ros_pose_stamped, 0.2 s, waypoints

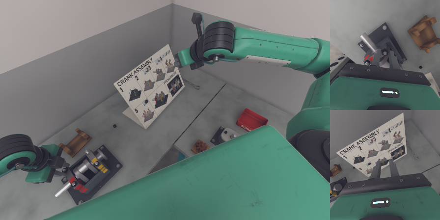R 535 -260 356, 69 11 -71, 16 -99 0, 25. L 377 290 125, 0 0 -100, 95 -30 0, 25. Base. Head -22 54. Camera 122 -27 681, 54 -22 -81, -37 -93 0
right_pose: {position: {x: 0.5349, y: -0.2604, z: 0.3557}, orientation: {x: -0.923, y: -0.073, z: -0.377, w: 0.028}}
right_gripper: {position: 0.0251}
left_pose: {position: {x: 0.3772, y: 0.2899, z: 0.1246}, orientation: {x: -0.806, y: -0.592, z: -0.002, w: 0.001}}
left_gripper: {position: 0.0250}
base: {forward: 0.0000, left: 0.0000, turn_left: 0.000}
head: {pan: -0.384, tilt: 0.942}

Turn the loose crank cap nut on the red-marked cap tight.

right_pose: {position: {x: 0.5347, y: -0.2602, z: 0.3557}, orientation: {x: -0.923, y: -0.073, z: -0.377, w: 0.028}}
left_pose: {position: {x: 0.3771, y: 0.2900, z: 0.1237}, orientation: {x: -0.789, y: -0.614, z: -0.002, w: 0.001}}
head: {pan: -0.385, tilt: 0.942}
